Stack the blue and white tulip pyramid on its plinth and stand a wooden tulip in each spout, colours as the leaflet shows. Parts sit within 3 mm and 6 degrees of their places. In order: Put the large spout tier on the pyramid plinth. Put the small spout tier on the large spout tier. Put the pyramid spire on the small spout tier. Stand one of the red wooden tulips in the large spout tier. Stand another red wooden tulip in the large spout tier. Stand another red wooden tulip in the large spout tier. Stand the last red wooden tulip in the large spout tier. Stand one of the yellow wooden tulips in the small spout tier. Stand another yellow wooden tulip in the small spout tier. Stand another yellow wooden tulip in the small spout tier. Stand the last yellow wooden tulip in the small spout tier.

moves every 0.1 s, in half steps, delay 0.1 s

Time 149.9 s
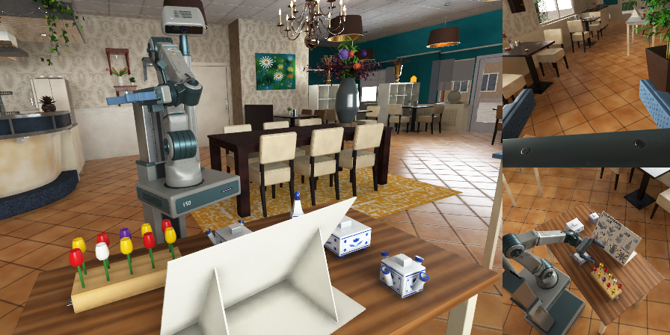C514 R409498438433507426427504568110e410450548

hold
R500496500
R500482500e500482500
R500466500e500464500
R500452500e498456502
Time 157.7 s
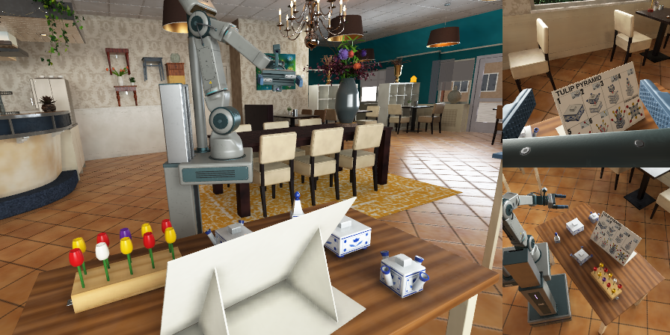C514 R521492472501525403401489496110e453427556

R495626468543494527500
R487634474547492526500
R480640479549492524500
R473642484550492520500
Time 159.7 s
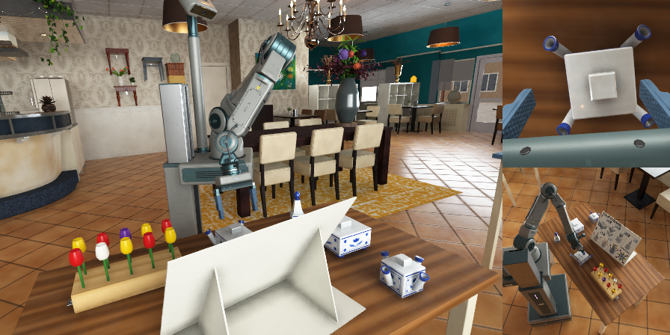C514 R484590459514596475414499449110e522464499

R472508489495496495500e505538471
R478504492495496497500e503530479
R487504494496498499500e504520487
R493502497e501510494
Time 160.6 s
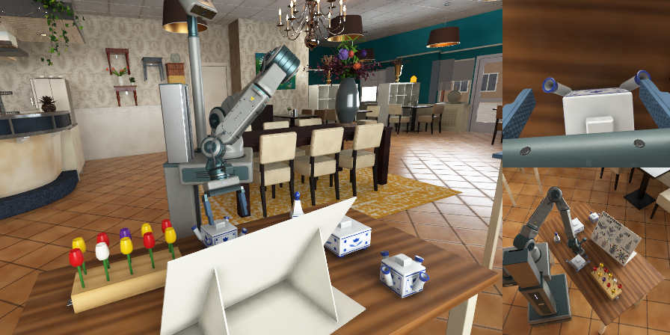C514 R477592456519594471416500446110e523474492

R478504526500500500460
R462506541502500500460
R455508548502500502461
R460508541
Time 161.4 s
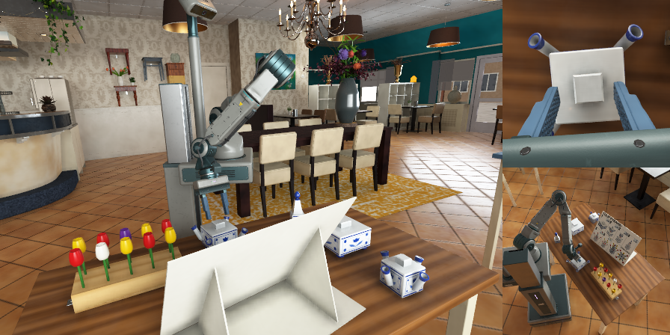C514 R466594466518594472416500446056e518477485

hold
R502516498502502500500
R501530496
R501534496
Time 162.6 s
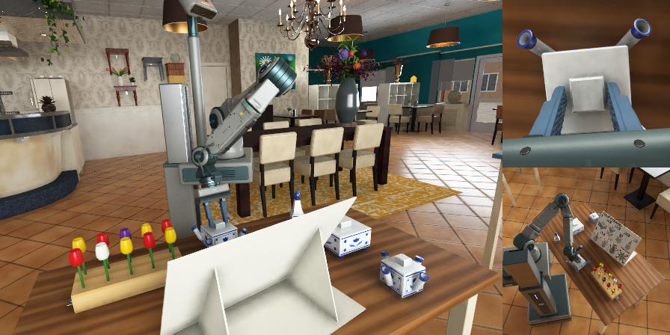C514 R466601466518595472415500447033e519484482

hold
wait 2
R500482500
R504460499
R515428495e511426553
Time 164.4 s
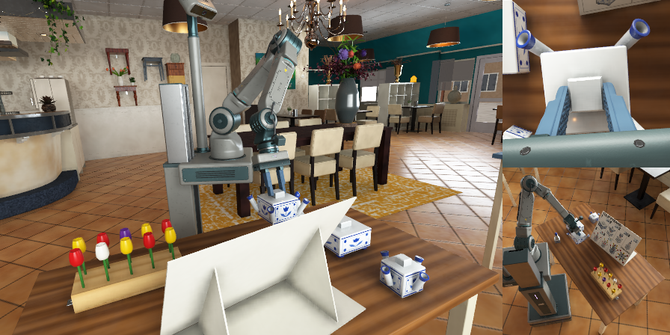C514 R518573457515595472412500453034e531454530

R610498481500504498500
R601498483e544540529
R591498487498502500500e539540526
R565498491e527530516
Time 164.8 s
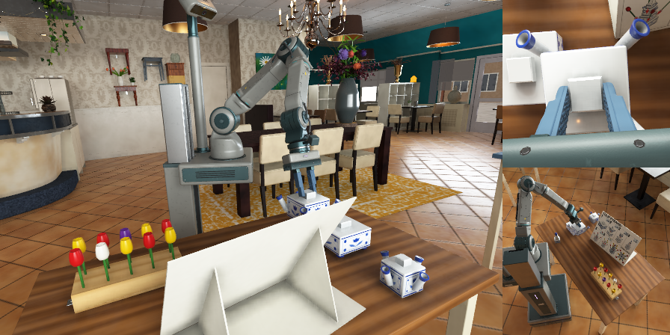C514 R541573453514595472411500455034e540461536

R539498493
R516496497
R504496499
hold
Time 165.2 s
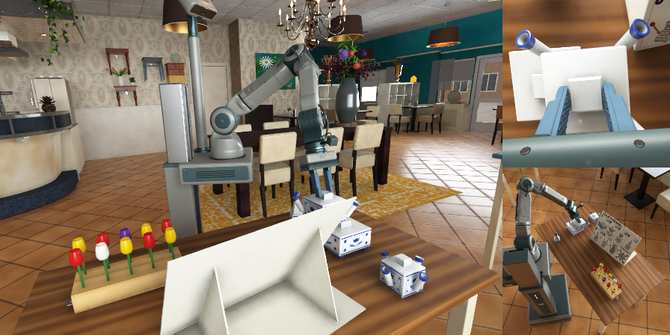C514 R551574451514595471410500456034e544465538

hold
hold
hold
R514496508500502500500
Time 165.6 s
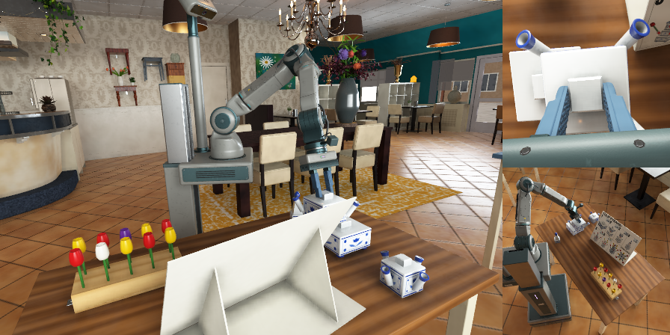C514 R551574451514595471410500456034e544465538

R533498517
R558500529
R571502535500502498500
R562508530
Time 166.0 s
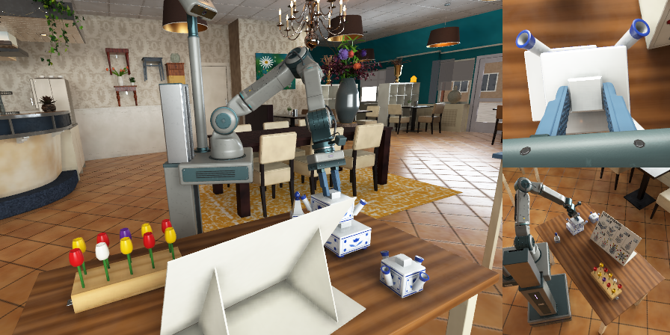C514 R559574455514595471410500457034e546467542

R544516521
R522524510
R507526505
R498526502
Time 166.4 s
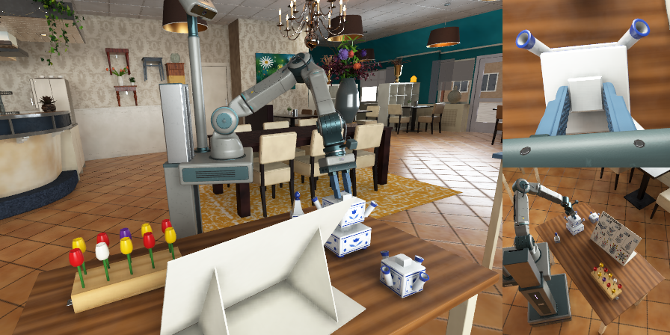C514 R567579459514595471409500458034e549472547

R500522502
R500510502
R500500502
hold
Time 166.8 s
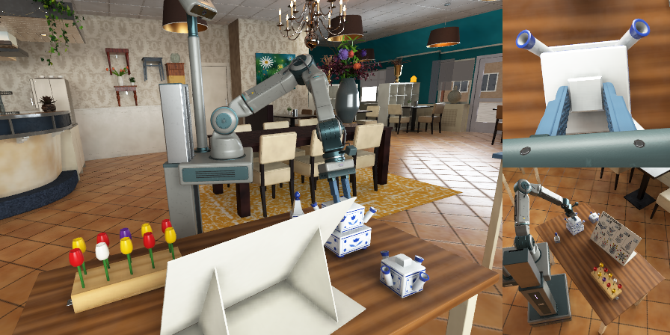C514 R567583459514595471409500458034e551474545

hold
R502502502500500500519
hold
hold
hold
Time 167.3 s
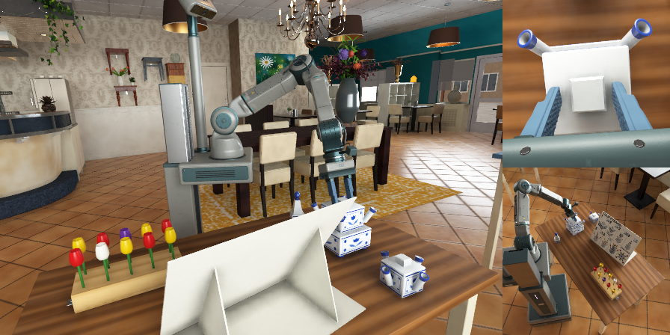C514 R567583459514595471409500458053e551474545

R498492500
R498476500
R504462487
R514452465498500500500
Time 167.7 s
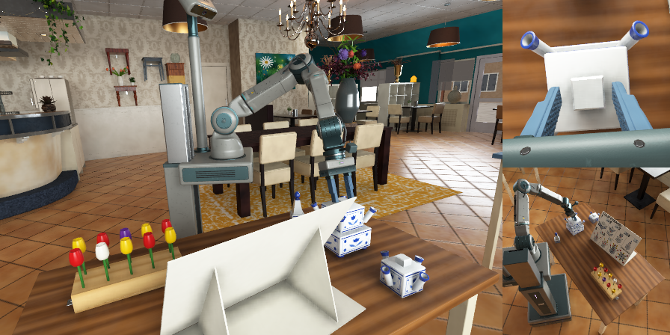C514 R567580459514595471409501458053e550473546

R524464439496502499500
R533494421495502497500
R538522412495502497493
R539534410493502497500
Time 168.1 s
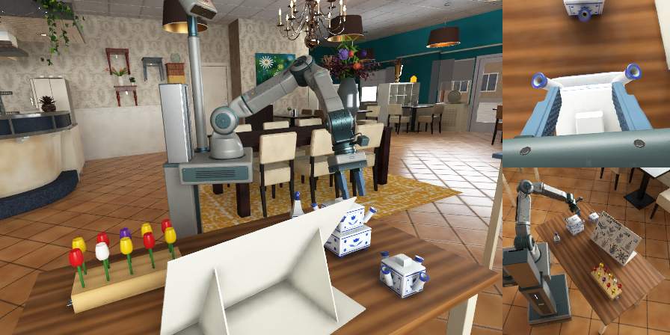C514 R573575446515594468409501459053e551475541

R538540412493504497500
R536544415493504497500
R536548415493502497500
R537550417493502497500
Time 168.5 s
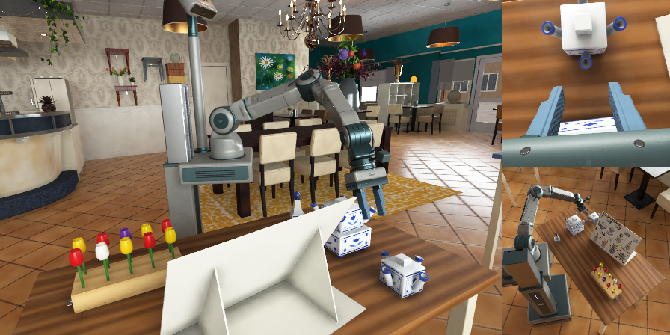C514 R581584427515592464408500461046e554490527

R535548421493502497500
R531542430
R525534445495500497500
R516522463
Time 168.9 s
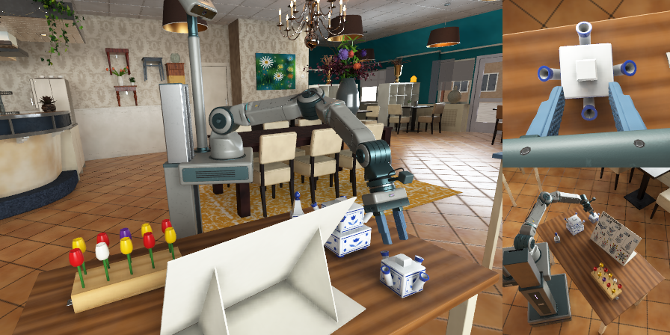C514 R588593411516591461407500462046e553507514

R511512480
R505504491
hold
hold
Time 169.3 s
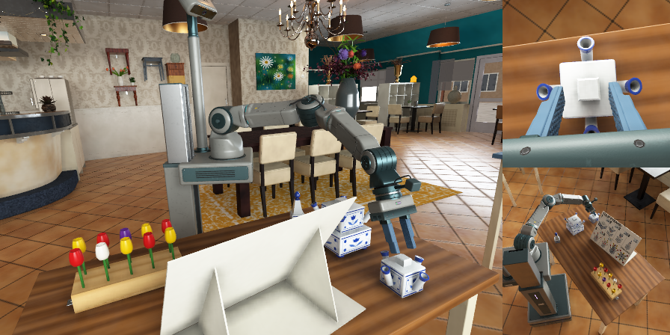C514 R590595407517590460407500462046e552513509

hold
R502514498500502500500
R501528496
R499534494498502500500
R501528496
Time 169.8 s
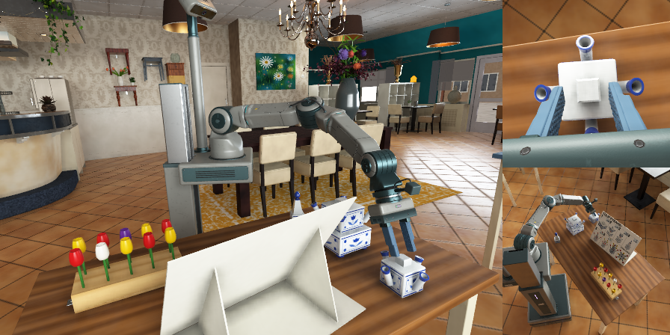C514 R590598407516590460407500463046e551515508

hold
R500504500
R500500500
hold
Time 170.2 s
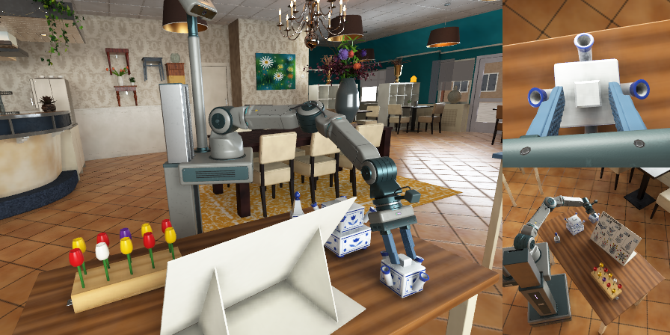C514 R590602407516590459407500463046e551518507

R500500500500500500472
hold
hold
hold
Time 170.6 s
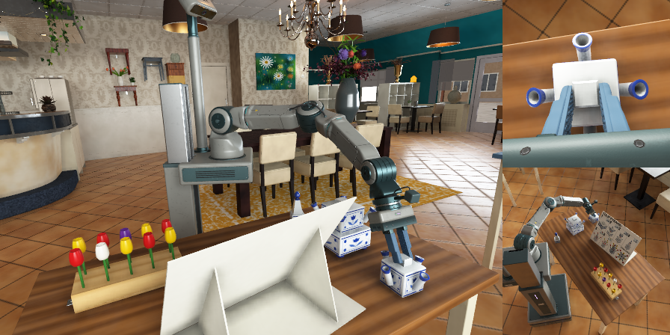C514 R590602406516590459407500463026e551518507

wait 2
R500500500500500500490
R500496500
R500480500
R500458500
R497422505
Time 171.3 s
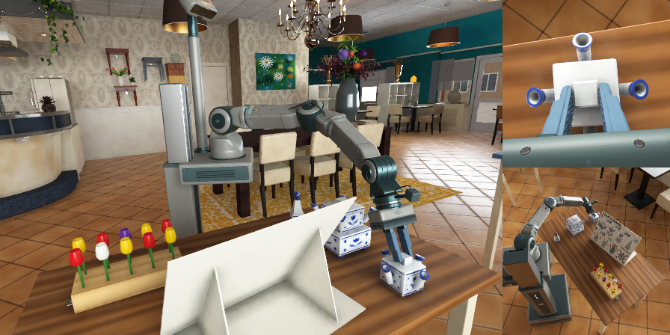C514 R590600406516590459407500463025e551517507

R492396512
R488386522500498500500
R480390536
R474400549498496500500
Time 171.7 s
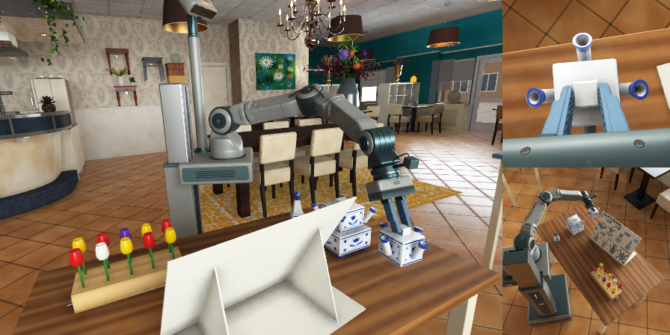C514 R588580410517590459407500462025e552504512

R466408563
R458422576500498500500
R453434583500498500500
R450446590500496502500
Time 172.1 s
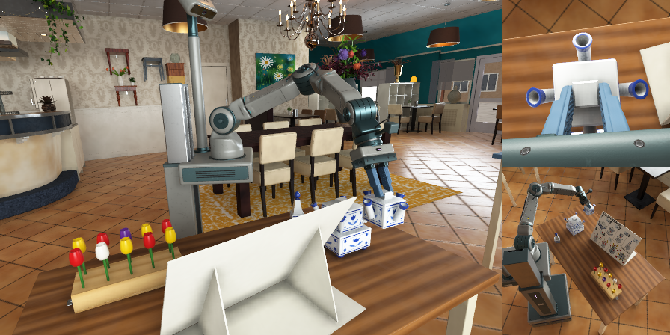C514 R580562424518590459408500461025e552484527

R449456594500496502500
R445466597e470432584
R445476597500498500500e465438581
R449494592
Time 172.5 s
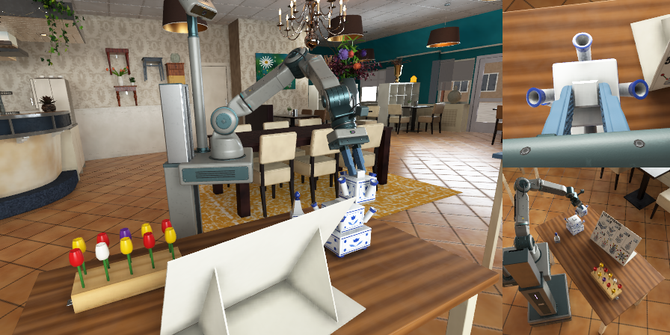C514 R569554443518590459409500458025e546467544

R455508581500498500500
R467518556
R481518534
R492512514
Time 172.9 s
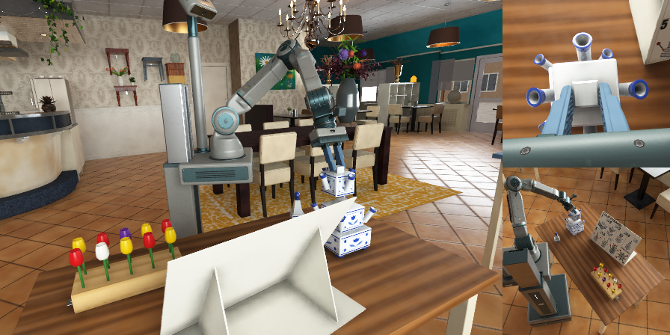C514 R561556458519590460410500457025e539458555

hold
R498498502
hold
R502498502
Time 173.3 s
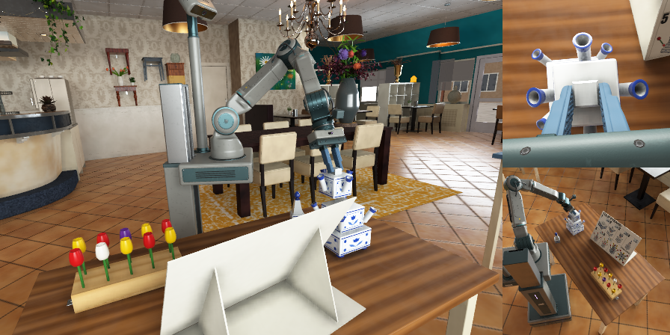C514 R560557459518590460410499457025e539457556

R514500502
R527506504
R533516504
R529524503
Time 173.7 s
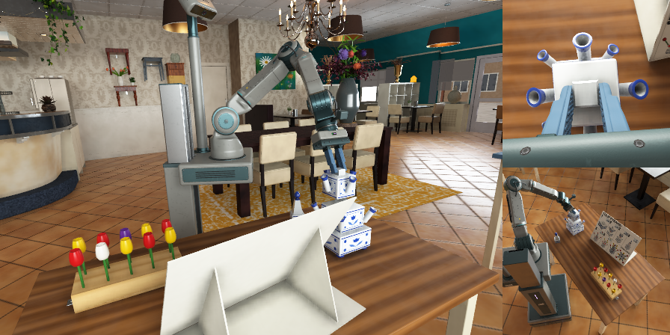C514 R564559459518590460410499457025e540459556

R516528501
R504528501
R500524500
R500522502502498498500
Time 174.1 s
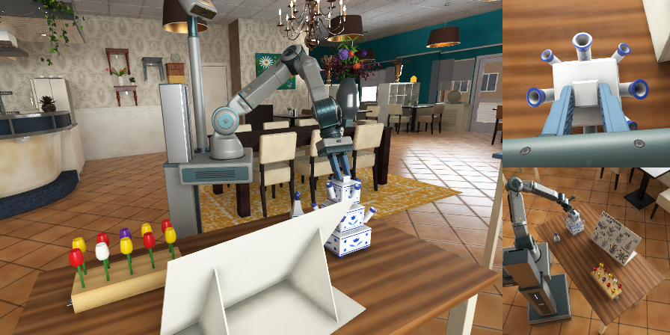C514 R567565459518589459410499457025e544463556

hold
hold
hold
R500504502500500502516
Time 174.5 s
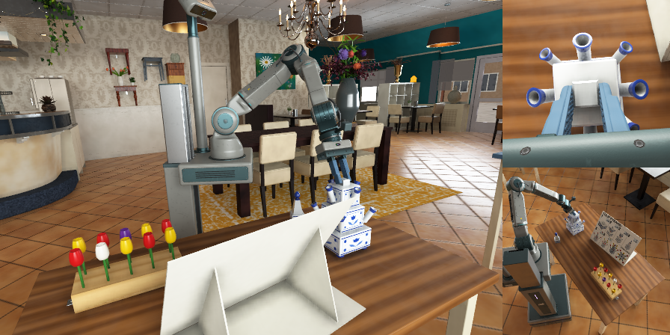C514 R567566459519589460410500457025e544463553

hold
R500502500500500500500
hold
R500500502
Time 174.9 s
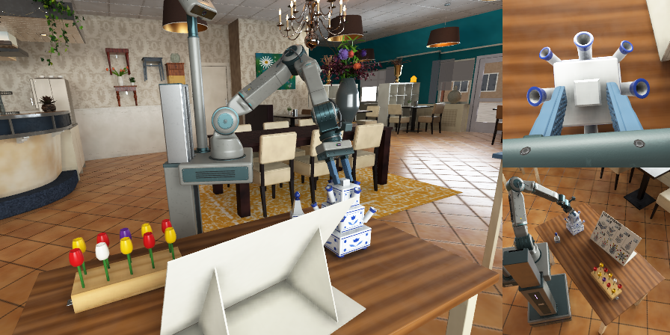C514 R567567460519590460410500457041e544463554

R494492513
R487482529500498500500
R479470546502486500500
R475466557502474502500
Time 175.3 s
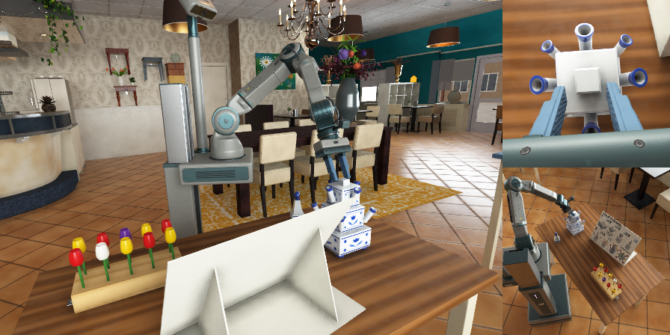C514 R565564464520590460410500455041e542461556

R473470557505466503500e441440512
R475478555505464503503e442446504
R476488551502462502500e442450494
R474494551502462502500e445456489
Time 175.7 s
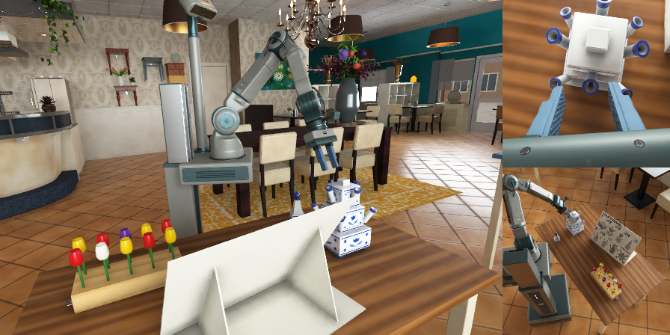C514 R560559476527591468424500435044e530448558

R474500547503462504500e451464486
R476508547503462504500e459472483
R475514543503464504500
R474518541503464504500
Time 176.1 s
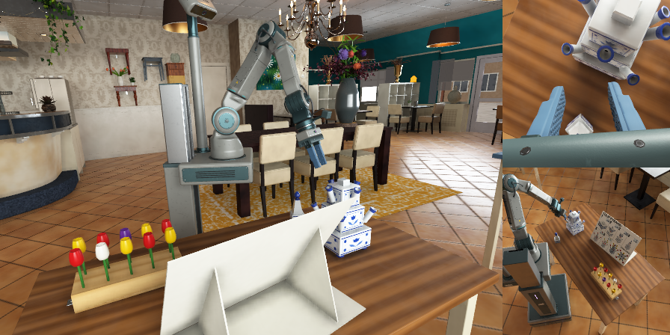C514 R554559486533592478445499416044e519440555

R476522539503462504500
R476526537502462502500
R475530533502462502500
R475534533503462504500
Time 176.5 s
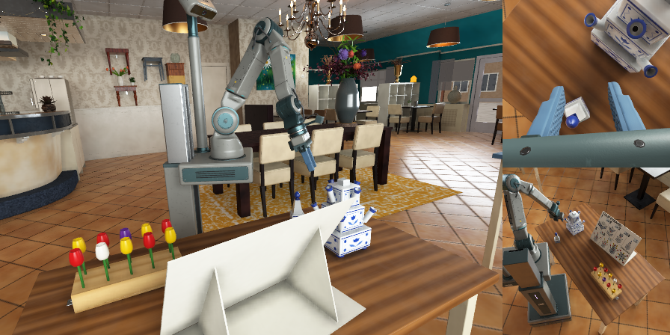C514 R549564494536592488470500405044e516438551

R477538530501462504500e532520486
R476542528501464504500
R474546529501464504500
R474550527501464504500
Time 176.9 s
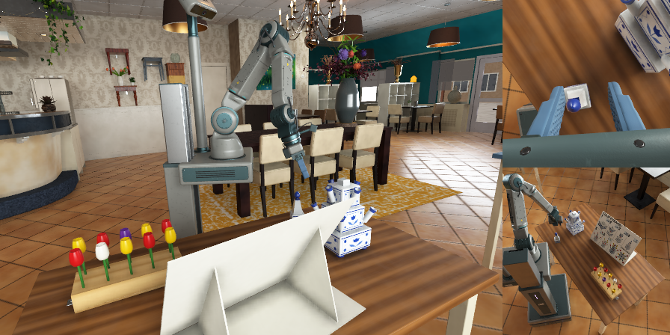C514 R544572500535593498496500400044e521442548

R474550525501466504500
R477548522501468504500
R483538517500478502500
R488528510500486502500
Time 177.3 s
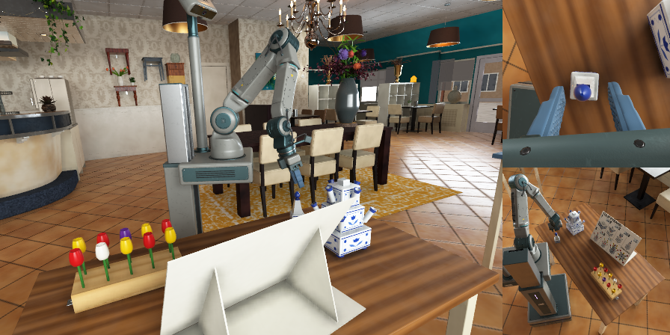C514 R539582505532594507520500402044e531450543

hold
R498504502
hold
hold
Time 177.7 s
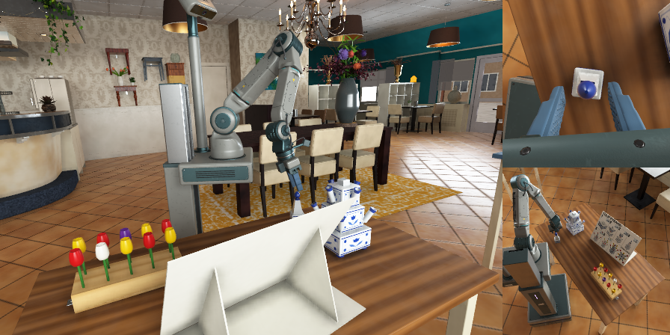C514 R538585506532595508524500403044e534453542

R500510500
R500520500
R502532502e532536497
R502538502
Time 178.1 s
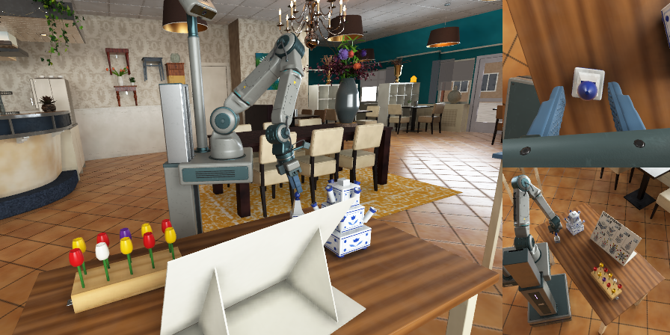C514 R538588506531595508524500403044e536455541

R500532502
R500520502
R500508500
hold
